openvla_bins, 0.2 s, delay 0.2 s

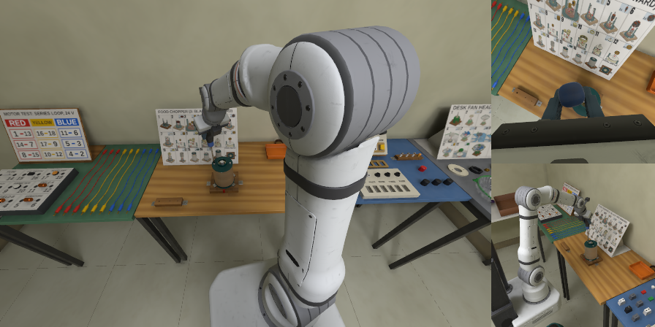R -142 -112 682, -28 30 91, 84 -38 39, 33. Base. Camera 710, 0 -71 -71

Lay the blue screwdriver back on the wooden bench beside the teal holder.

128 130 129 129 135 136 1 128 128 128
